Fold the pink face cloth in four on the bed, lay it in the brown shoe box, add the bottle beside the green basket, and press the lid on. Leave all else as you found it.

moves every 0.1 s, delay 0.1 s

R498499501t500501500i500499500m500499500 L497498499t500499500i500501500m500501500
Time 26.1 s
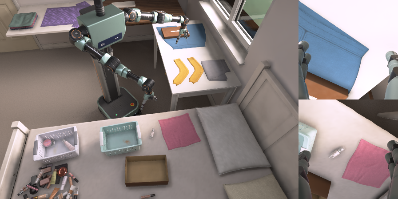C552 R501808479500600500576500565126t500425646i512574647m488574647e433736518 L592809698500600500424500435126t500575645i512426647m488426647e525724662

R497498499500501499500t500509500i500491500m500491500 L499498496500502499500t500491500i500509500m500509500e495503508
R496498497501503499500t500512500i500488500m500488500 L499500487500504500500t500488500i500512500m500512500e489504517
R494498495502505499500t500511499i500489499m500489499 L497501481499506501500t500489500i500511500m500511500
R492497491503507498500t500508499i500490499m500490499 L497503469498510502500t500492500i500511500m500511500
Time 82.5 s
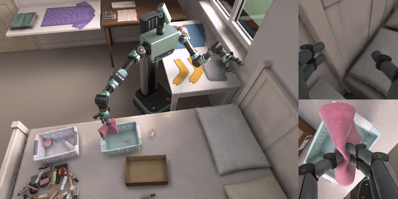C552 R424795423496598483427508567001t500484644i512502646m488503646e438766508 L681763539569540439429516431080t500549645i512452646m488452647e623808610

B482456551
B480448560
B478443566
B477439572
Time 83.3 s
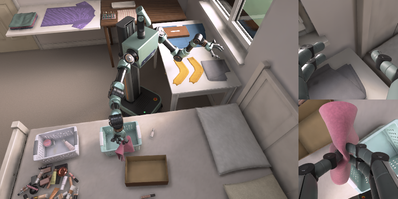C552 R457795384502598483407508537001t500484644i512502646m488502646e440766470 L655763585586539468459516410080t500549645i512452646m488452647e578808630

B475431581
B475434577
B477440570
B479446564
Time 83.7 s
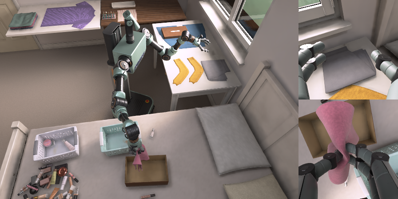C552 R484795368506599484401508515001t500484644i512502646m488502646e449766447 L632763608591539488480517403080t500549645i512452646m488452647e547808634

B481452557
B483458550
B486465541
B490475530
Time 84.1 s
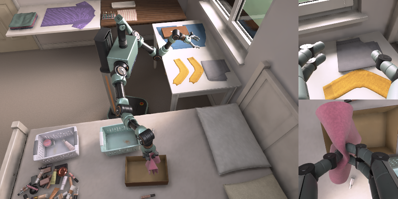C552 R505795360508599485400508499001t500484644i512502646m488502646e458766432 L614763621592539503496516401080t500549645i512452646m488452647e523808633

B493484519
B497493509
hold
hold
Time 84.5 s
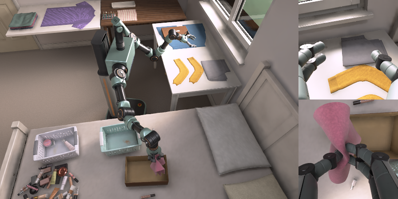C552 R512795359509599485400508495001t500484644i512502646m488502646e462766427 L607763624592539507501516401080t500549645i512452646m488452647e515808632

hold
hold
hold
hold
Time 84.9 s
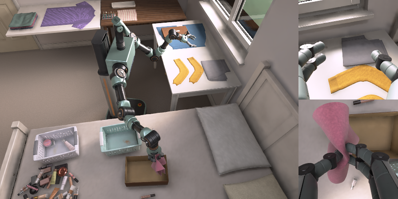C552 R512795359509598485400508495001t500484644i512502646m488502646e462766427 L608763624592539507501516401080t500549645i512452646m488452647e515808632

hold
hold
hold
hold
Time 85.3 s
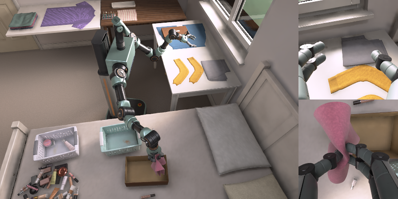C552 R512795359509598485401508495001t500484644i512502646m488502646e462766427 L608763624592539507501516401080t500549645i512452646m488452647e515808632

hold
hold
hold
hold
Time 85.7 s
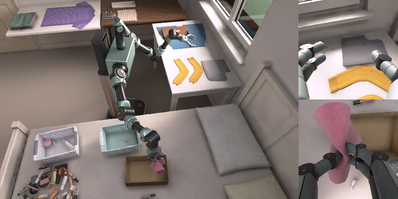C552 R512795359509598485401508495001t500484644i512502646m488502646e462766427 L608763624592539507501516401080t500549645i512452646m488452647e515808632

hold
hold
hold
hold
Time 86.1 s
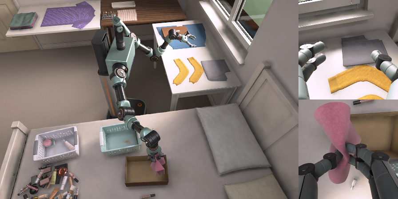C552 R512795359509598485401508495001t500484644i512502646m488502646e462766427 L608763624592539507501516401080t500549645i512452646m488452647e515808632

hold
hold
hold
hold
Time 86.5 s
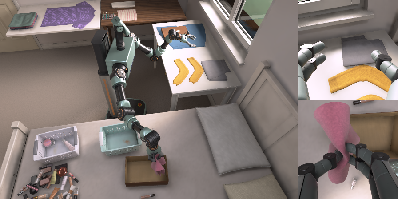C552 R512795359509598485401508495001t500484644i512502646m488502646e462766427 L608763624592540507501516401080t500549645i512452646m488452647e515808632

hold
hold
hold
hold
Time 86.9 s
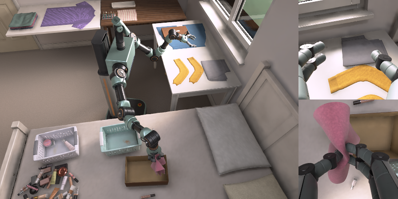C552 R512795359509598485401508495001t500484644i512502646m488502646e462766427 L608763624592539507501516401080t500549645i512452646m488452647e515808632

hold
hold
hold
R499509502
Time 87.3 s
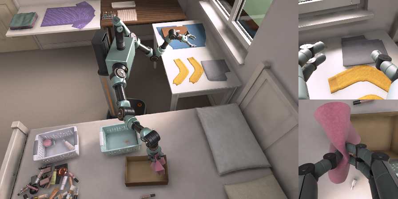C552 R512795359509598485401508495001t500484644i512502646m488502646e462766427 L608763624592539507501516401080t500549645i512452646m488452647e515808632

R500521502
R500532502
R500535502
R500538502
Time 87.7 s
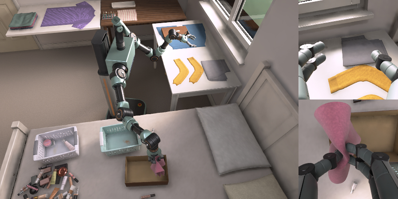C552 R512805359509599485400508495001t500484644i512502646m488502646e459769427 L608763624592540507501516401080t500549645i512452646m488452647e515808632

R500538502
R500538503499499500500
R500538503
R497538502
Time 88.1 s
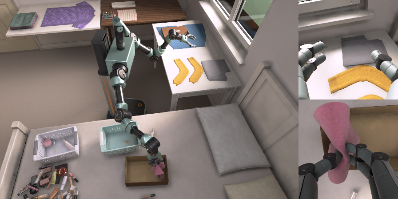C552 R513821359509598485400508494001t500484644i512502646m488502646e456774427 L608763624592540507501516401080t500549645i512452646m488452647e515808632

R493537502500500501500
R485532501501500502500
R477528500503500502500
R470524499503500502500
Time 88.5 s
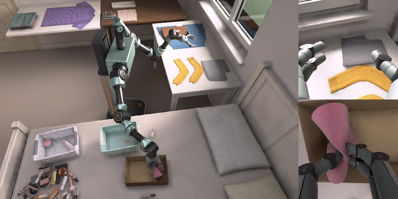C552 R509836360507599486400506494001t500484644i512502646m488502646e454779429 L608763624592540507501516401080t500549645i512452646m488452647e515808632

R467522499503500503500
R467521500502500503500
R468522500501500503500
R469523500500500503500
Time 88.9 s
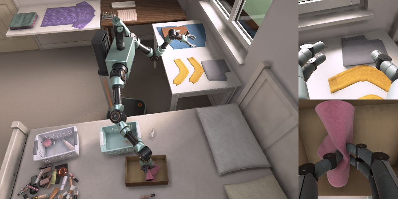C552 R496846359503599490400503495001t500484644i512502646m488502646e447779428 L608763624592539507500516401080t500549645i512452646m488452647e515808632

R470524500500500503500
R469525500499500504500
R471524500498500505500
R477520501497500505500
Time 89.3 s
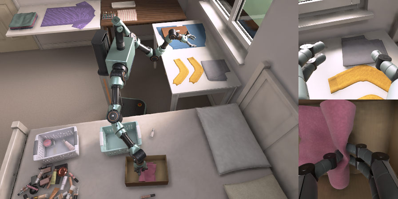C552 R484857358498599489400497496001t500484644i512502646m488502646e441779428 L608763624592540507501516401080t500549645i512452646m488452647e515808632

R483515501498500504500
R490508501
hold
hold
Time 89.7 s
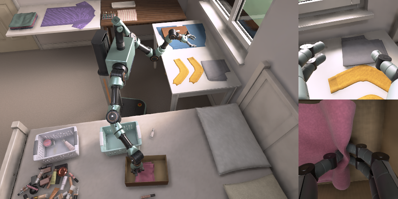C552 R478863358493599487400493496001t500484644i512503646m488502646e439781429 L608763624592540507501516401080t500549645i512452646m488452647e515808632

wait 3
R499498501499500500500t500527486i500480488m500480488
Rt500508496i500502497m500502497
Rt500484502i500525501m500525501
Rt500475502i500530501m500531501
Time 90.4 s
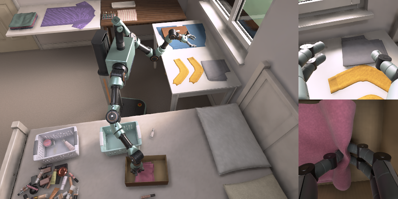C552 R478863358493599486400493496005t500485643i512507646m488506646e438781429 L608763624592539507501516401080t500549645i512452646m488452647e515808632

Rt500472502i500534500m500534500
Rt500486500i500519499m500519499
Rt500496500i500508499m500508499
Rt500501500m500501500
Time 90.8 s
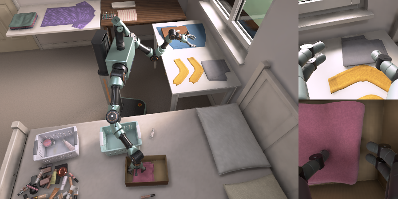C552 R478863358493599486400493496064t500458645i512540646m488539647e438781429 L608763624592539507501516401080t500549645i512452646m488452647e515808632

Ri500499500
Rt500501500
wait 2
R500487501501501502500t500503500i500498500m500497500
R500474501502501503500t500515498i500489499m500489499
R500459501502501505500t500506500i500496500m500496500
R499450502503501507500t500517496i500486498m500486497
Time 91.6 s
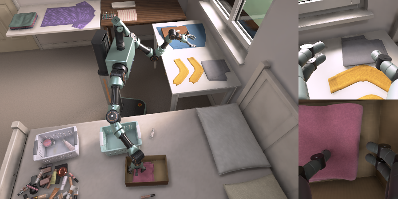C552 R478858358491599488400491497055t500464645i512536646m488536647e439779428 L608763624592540507501516401080t500549645i512452646m488452647e515808632

R500442501504501509500t500494501i500503501m500503500
R500443502504501509500
R502450504504498508500i500507501
R504460507505493507500
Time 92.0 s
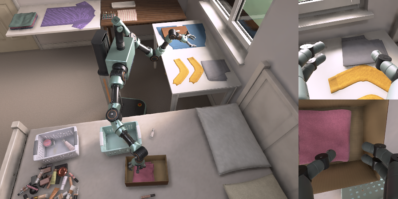C552 R479837358480598492402480497049t500467645i512533647m488533646e442772426 L608763624592539507501516401080t500549645i512452646m488452647e515808632

R506477511505487506500
R508492513504483504500
R508500514504481503500
R509501515505481502500
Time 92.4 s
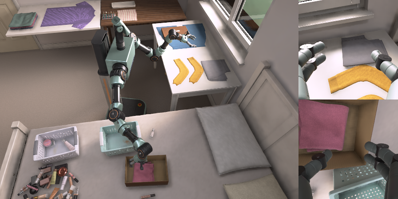C552 R481827361473596494406473480055t500463646i512536647m488535646e445771426 L608763624592540507501516401080t500549645i512452646m488452647e515808632

R510501516505480502500
R510502516505481502500
R510502517505481501500
R510502518506481501500
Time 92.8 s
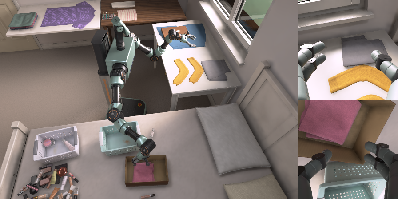C552 R485828367472596493416472454055t500463646i512536647m488535646e444772426 L608763624592539507501516401080t500549645i512452646m488452647e515808632

R510501518505481501500
R511501520505481501500
R510500520505481501500
R509500520506481501500
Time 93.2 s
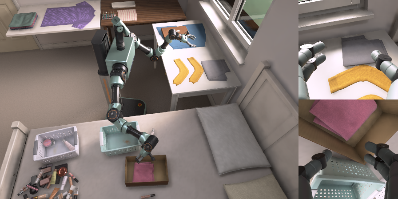C552 R490829374472596492432474431055t500463646i512536647m488535646e442772426 L608763624592539507501516401080t500549645i512452646m488452647e515808632

R509500521506481501500
R510501522506481500500
R510500522506481500500
R509500523506481500500
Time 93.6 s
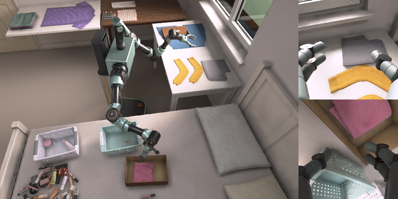C552 R495830382473596492454480414055t500463646i512536647m488535646e441772426 L608763624592540507501516401080t500549645i512452646m488452647e515808632

R509500524506480500500
R508499524505481500500
R508499524505481500500
R508498525506481500500
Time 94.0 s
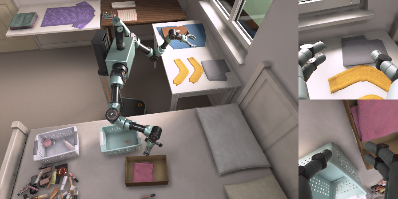C552 R499830391474596492480487403055t500463646i512536647m488535646e440772426 L608763624592540507501516401080t500549645i512452646m488452647e515808631

R508498525506481500500
R507498526506481500500
R506498527506481500500
R506497527506481500500
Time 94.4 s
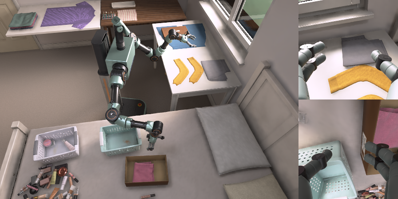C552 R503830401476597493507495400055t500463646i512536647m488535646e440772426 L608763624592540507501516401080t500549645i512452646m488452647e515808631

R505496526505481499500
R505496527505481499500
R504496528505481499500
R504496528506481499500
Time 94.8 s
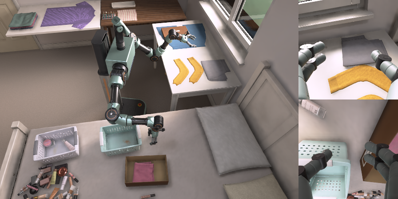C552 R505829412478597494534502406055t500463646i512536647m488535646e439772426 L608763624592539507501516401080t500549645i512452646m488452647e515808631

R503495527506481499500
R502494527505481499500
R502494529505480499500
R501494528505481498500
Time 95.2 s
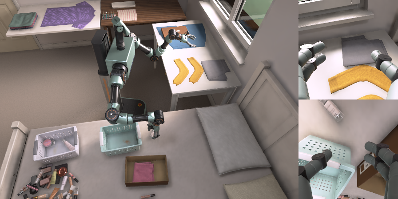C552 R507828423481598496558508419055t500463646i512536647m488535646e439772426 L608763624592540507501516401080t500549645i512452646m488452647e515808631

R500494528505481498500
R499494527505481498500
R499499525505481498500
R499506520505481498500
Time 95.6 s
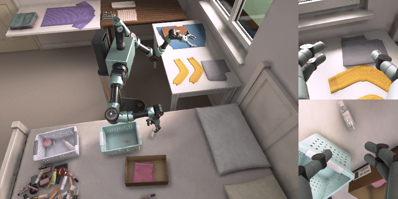C552 R508826434484599497579511439056t500463646i512536647m488535646e439771425 L608763624592539507501516401080t500549645i512452646m488452647e515808631

R499518516506482497500
R499529511507483495500
R498537506508484495500
R498539501508486495500
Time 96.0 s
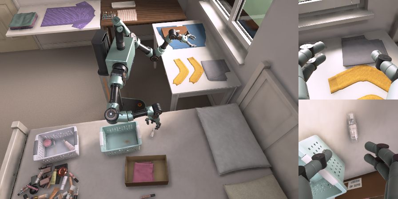C552 R508833441489599502592511462056t500463646i512536647m488536646e437771426 L608763624592540507501516401080t500549645i512452646m488452647e515808631

R499534500506489495500
R499523500504492496500
R499512501
hold
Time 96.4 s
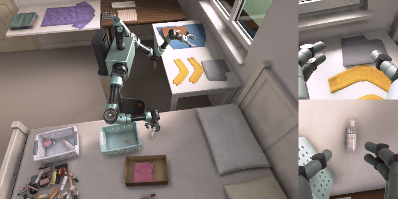C552 R508847441494599509597508479056t500463646i512536647m488536646e434776427 L608763624592540507501516401080t500549645i512452646m488452647e515808631

hold
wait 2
R499498500
R499498499
hold
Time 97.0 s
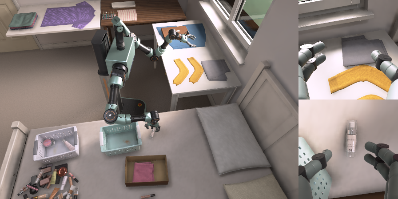C552 R508848442494599510598508480056t500463646i512536647m488536646e434777428 L608763624592539507501516401080t500549645i512452646m488452647e515808631

hold
hold
R498509499503501498500
R497520497506503495500
R496530495508504493500
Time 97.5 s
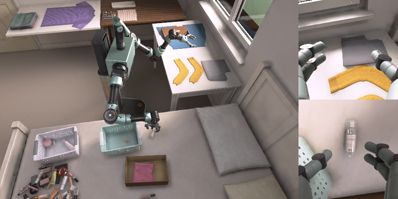C552 R509849441495599511598507480056t500463646i512536647m488536646e433777427 L608763624592540507501516401080t500549645i512452646m488452647e515808631

R496533495509505492500
R497531497507504494500
R498525498504502497500
R500522500
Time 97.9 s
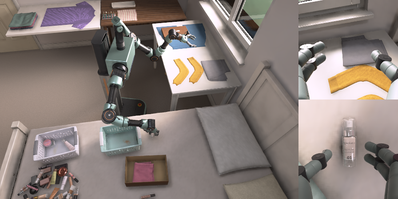C552 R508862439505597522597501474056t500463646i512536647m488536646e430778428 L608763624592539507501516401080t500549645i512452646m488452647e515808631

R499518501
R499511501
hold
hold
